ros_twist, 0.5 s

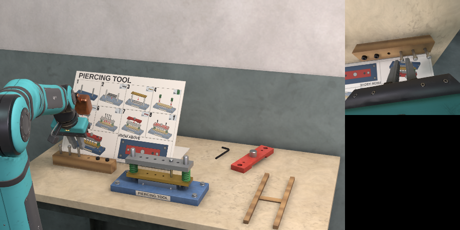R 530 174 78, 48 9 -87, -18 98 0, 17. Camera -814 -769 776, 86 38 -35, 40 -92 -1

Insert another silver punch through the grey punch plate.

twist: {linear: {x: 0.002, y: 0.000, z: 0.034}, angular: {x: 0.00, y: 0.00, z: 0.00}}
gripper: {position: 0.000}
